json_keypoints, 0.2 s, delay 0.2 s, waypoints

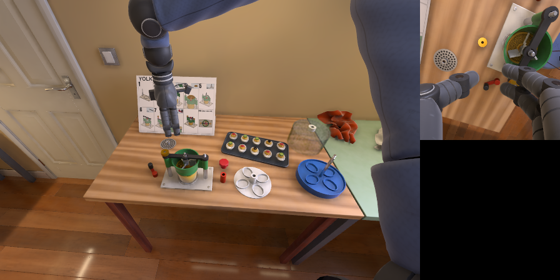R 668 40 219, -1 0 -100, -100 -8 1, 32, tips 0 -28 176, 15 26 178, -15 27 178. Base. Camera 139 -17 619, 73 -12 -67, -17 -99 0
{"arm": {"points": [669.2, 39.4, 339.2, 694.2, 41.9, 219.0, 642.6, 37.8, 219.3], "thumb": [0.0, -27.8, 176.4], "index": [15.2, 26.5, 177.9], "middle": [-15.2, 26.7, 177.9]}, "base": [0.0, 0.0, 0.000]}

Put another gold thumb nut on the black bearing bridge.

{"arm": {"points": [696.0, 24.5, 319.2, 720.6, 34.7, 199.3, 672.0, 15.3, 199.0], "thumb": [0.0, -28.1, 176.5], "index": [15.2, 27.0, 178.1], "middle": [-15.2, 27.1, 177.6]}, "base": [0.0, -0.1, -0.001]}
